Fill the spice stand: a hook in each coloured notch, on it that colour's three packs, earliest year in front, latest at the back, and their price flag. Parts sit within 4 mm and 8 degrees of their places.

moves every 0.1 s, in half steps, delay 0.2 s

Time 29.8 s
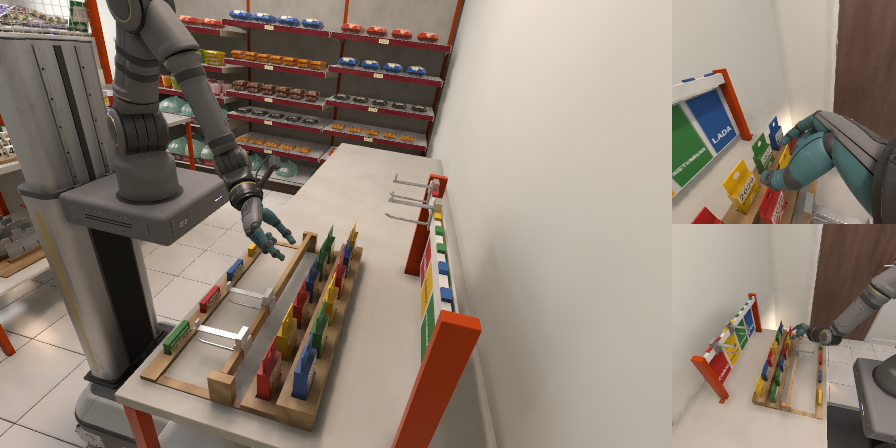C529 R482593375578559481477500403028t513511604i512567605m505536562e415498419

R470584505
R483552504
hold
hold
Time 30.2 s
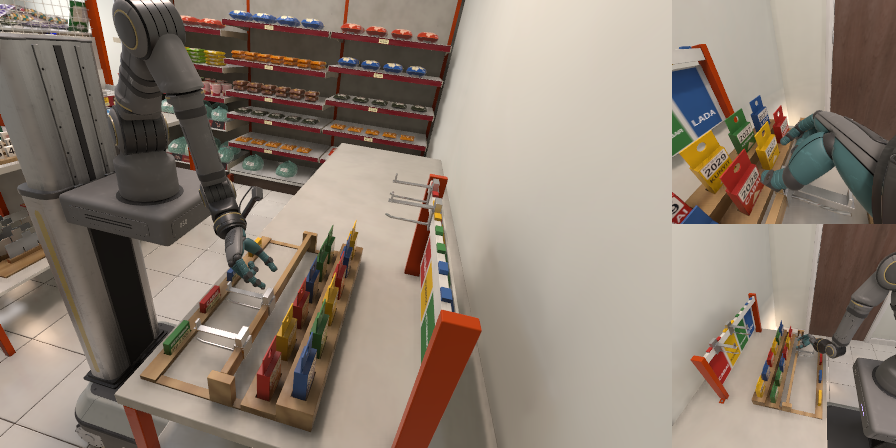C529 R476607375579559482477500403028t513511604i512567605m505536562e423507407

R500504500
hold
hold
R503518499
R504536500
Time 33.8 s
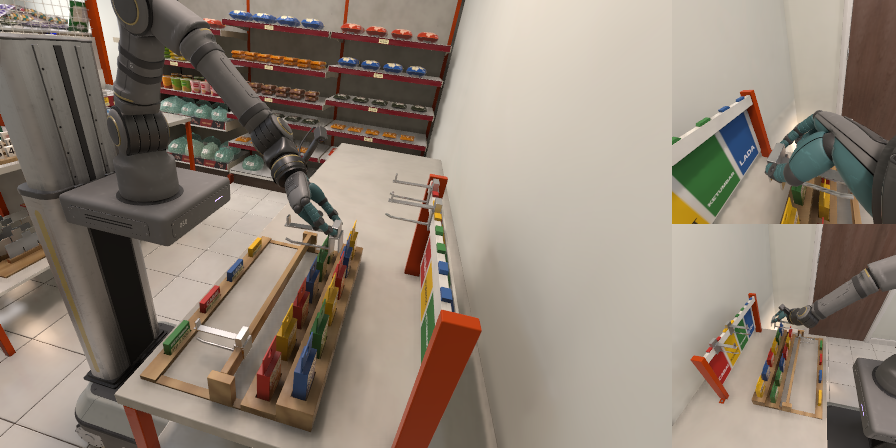C529 R511567367578559481477500403014t512521604i512558605m505537553e417498421

R622430473
R619446474
R614464476
R594482478
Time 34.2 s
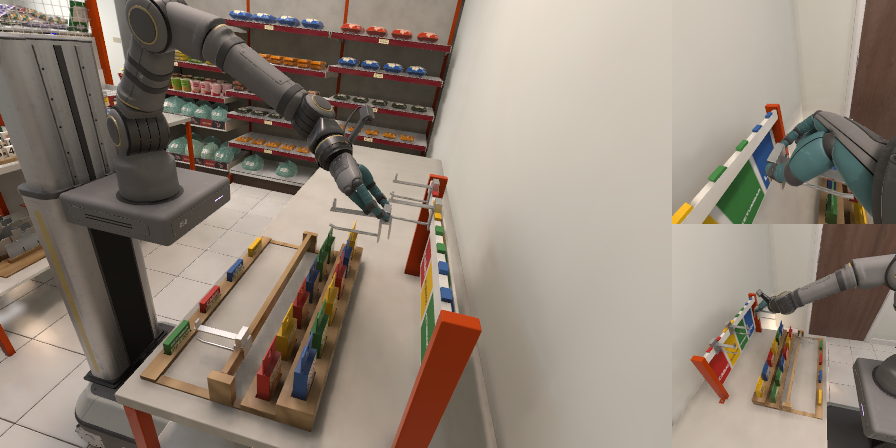C529 R530556363578559482477500403014t512521604i512558605m505537553e426505415

R572494484
R543500490
R522500494
hold
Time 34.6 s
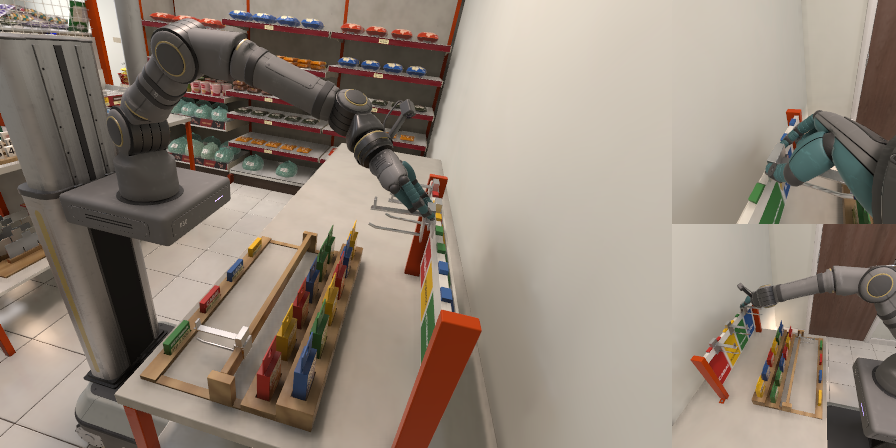C529 R543554359578559482477500403014t512521604i512558605m505537553e435515411

hold
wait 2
R507500499
R516498498499500502500
R522498498500500504500
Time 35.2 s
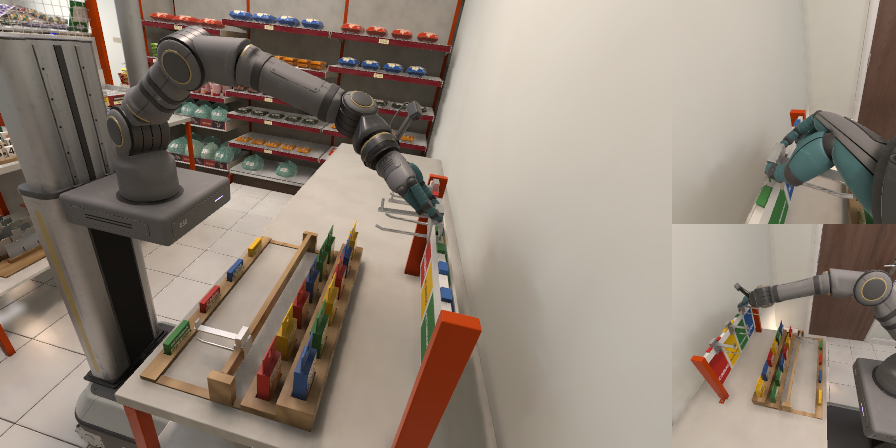C529 R544554359579559482477500403014t512521604i512558605m505537553e436516411

R520500498500500504500
R514508497
R507516499
R503526499
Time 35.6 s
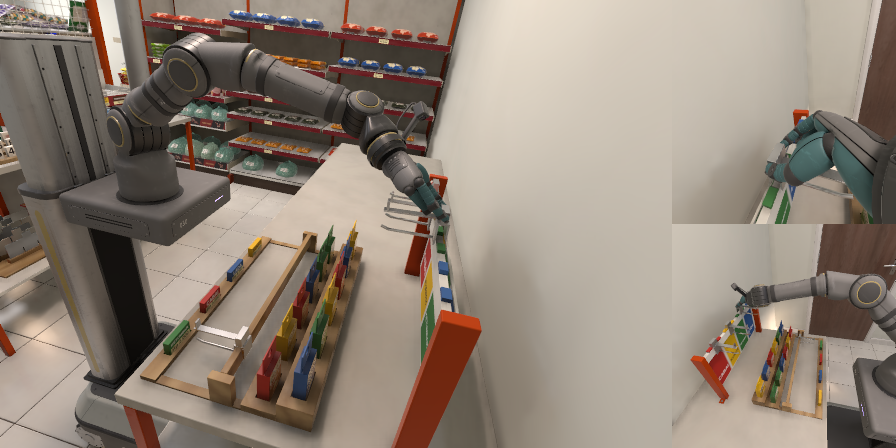C529 R547554359577561482477500403014t512521604i512558605m505537553e439519411

R498532499
R498536499
R497536501
R497526501
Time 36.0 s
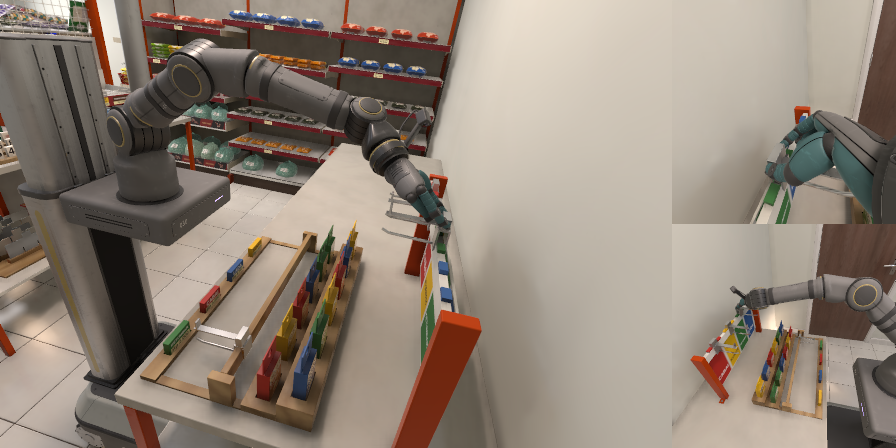C529 R548558359577561482477500403014t512521604i512558605m505537553e440520411

hold
hold
hold
hold
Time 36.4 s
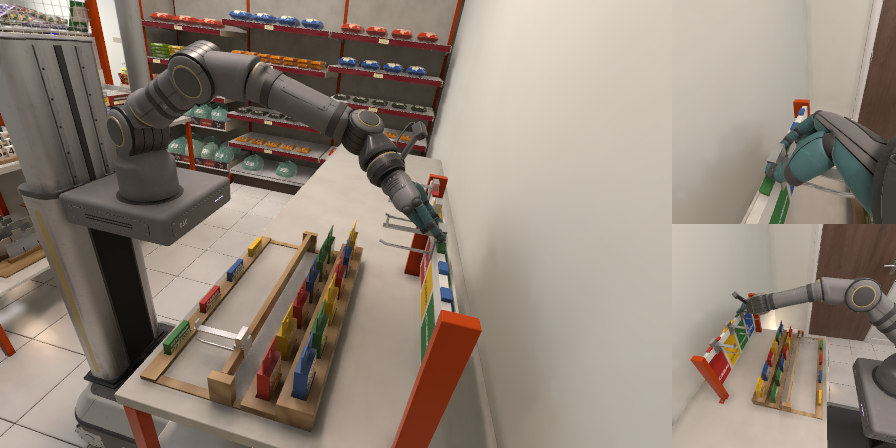C529 R547562359577561482477500403014t512521604i512558605m505537553e440521411

hold
R500500500t500508498i501491498
R500502500t499500500i500499500
Rt500499500i500501500
Rt500499500i500502500
Rt500498500i500502500
Rt500497500i500502500
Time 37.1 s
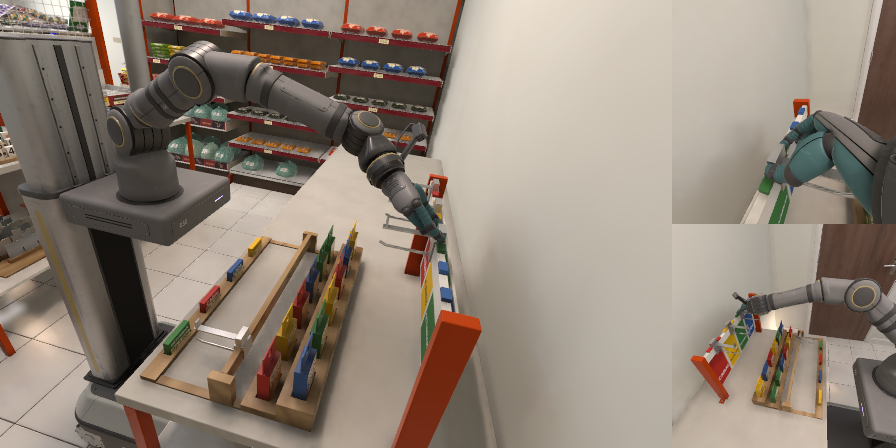C529 R547562359577561482477500403017t513519604i512560605m505537553e441521411

Rt500492500i500507500m500499503
Rt500491500i501509500m500499506
Rt500492500i501509500m500499506
Rt500494500m500500505
Rt499496500i500499500m500500504
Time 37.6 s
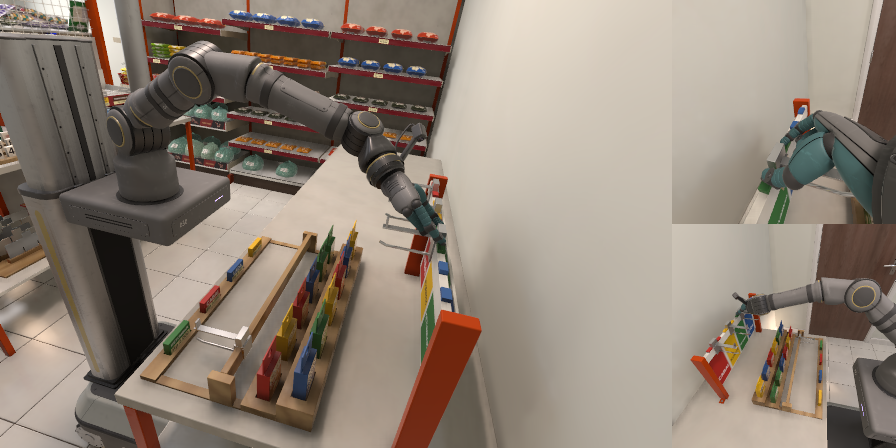C529 R547562359577561482477500403029t513511604i513568605m505536558e441521410

Rt499498500
R498496499t499500500
R487478499t499501500
R472458499500500496500t499502500i500499500
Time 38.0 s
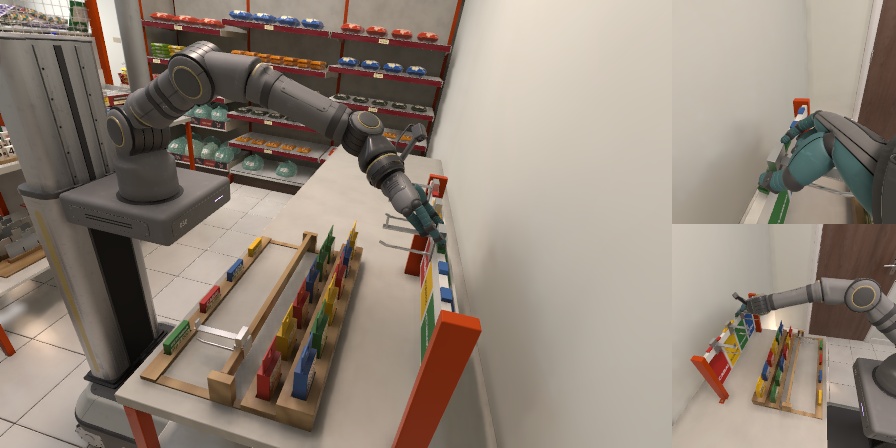C529 R547562359577561482477500403031t513508604i513568605m505536562e441521411

R435454499t500503500
R399464497
R369486493
R353508489
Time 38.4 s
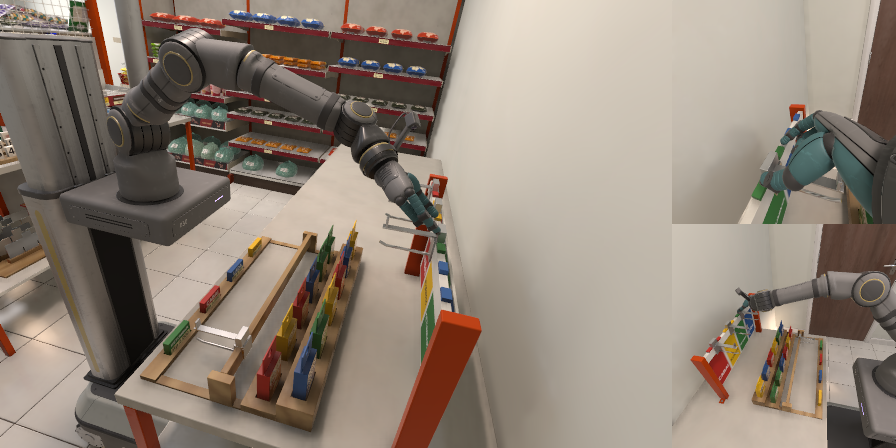C529 R540557359579559482477500403029t513510604i513567605m505536562e434513412

R349532483t500501500
R351550477
R358568471
R364580467
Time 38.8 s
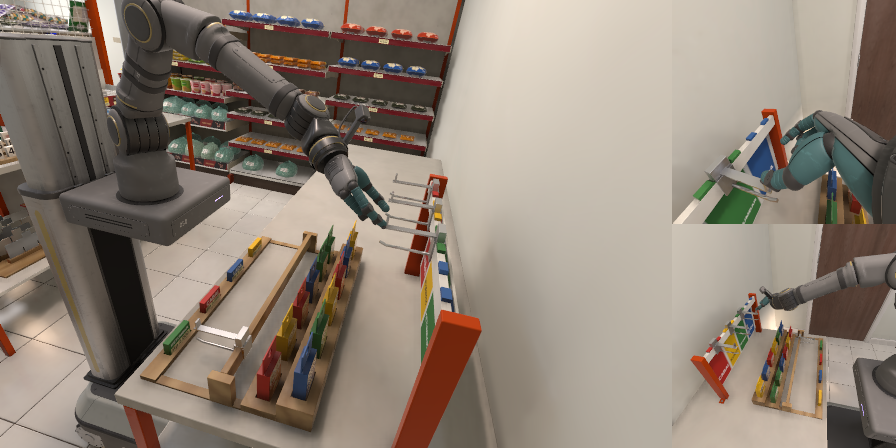C529 R518559357579559481477499403028t513511604i513567605m505536562e419501417

R369588465
R374592465
R376594464
R381598468
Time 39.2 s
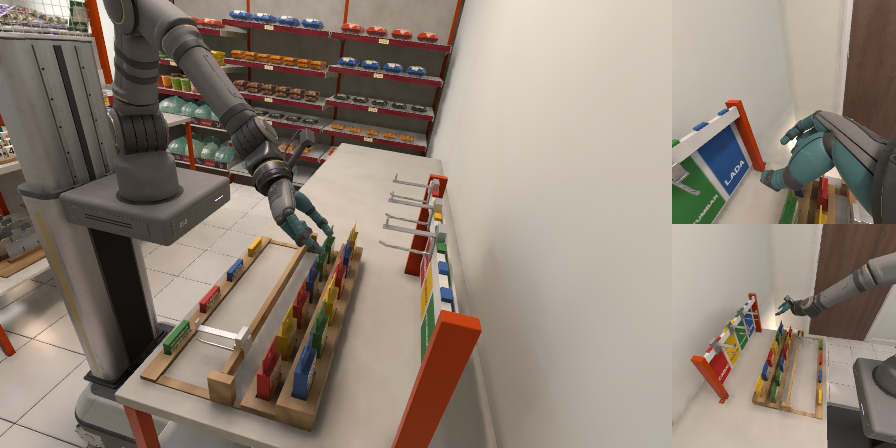C529 R497572353579559481477499403028t513511604i513567605m505536562e412497418

R390608474e485520442
R404616482e492532425
R421624491
R438624498
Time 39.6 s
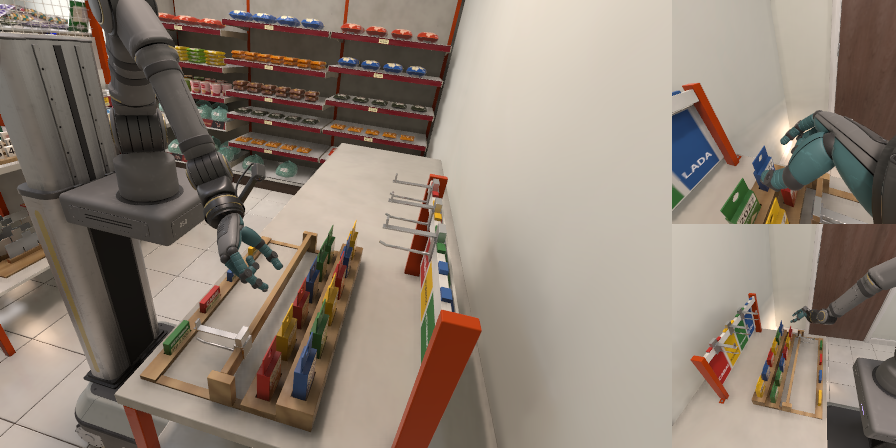C529 R479588348578559481477500403028t513511604i513567605m505536562e409500410

R457608504
R470584505
R483552504
R493528501
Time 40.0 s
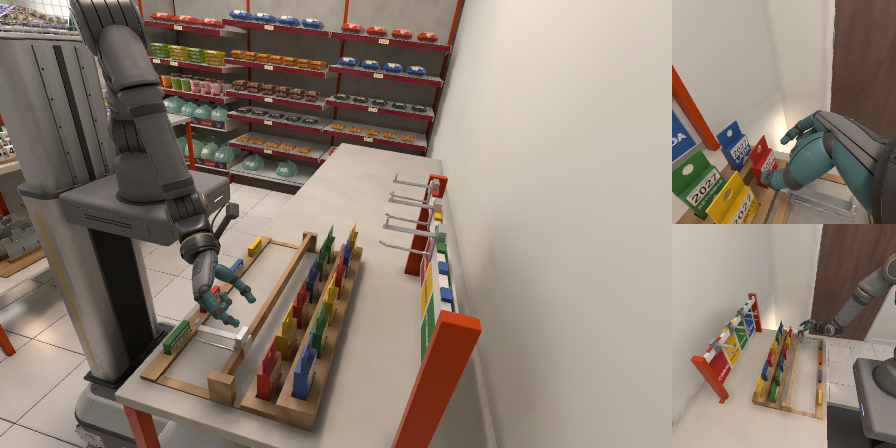C529 R470605348578559482477500403028t513511604i513567605m505536562e411508398

hold
R500504500
hold
hold
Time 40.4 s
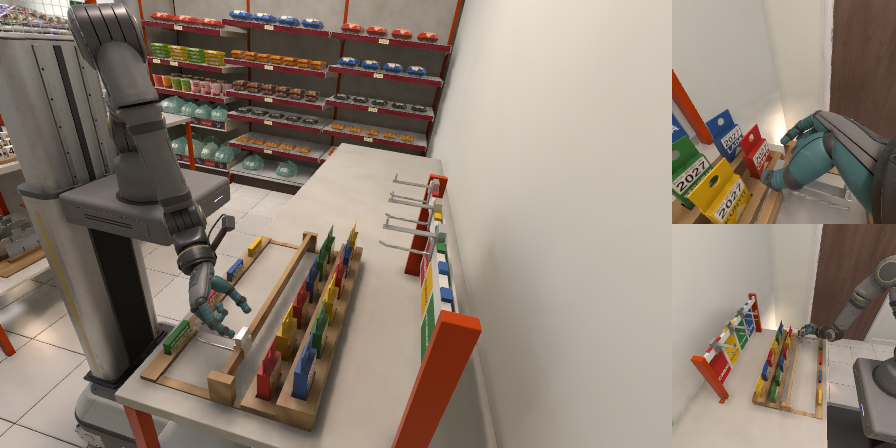C529 R469609349579559482477500403028t513511604i513567605m505536562e412511395

R502518501
R504534500
R506546500
R504546500t500503500i500497500
R503534499t500508500i500492500
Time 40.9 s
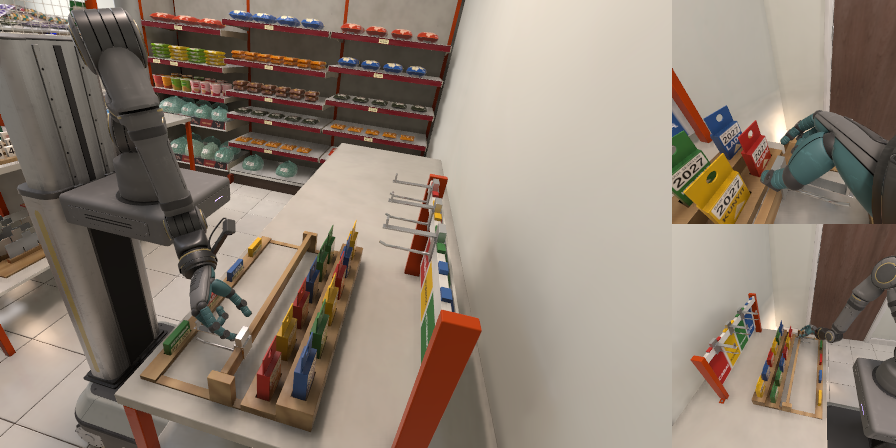C529 R470613349578559482477500403028t513511604i513567605m505536562e413514393

R502522501t500512500i500488500
Rt500504500i500496500
Rt500499500
Rt500503499i500495499
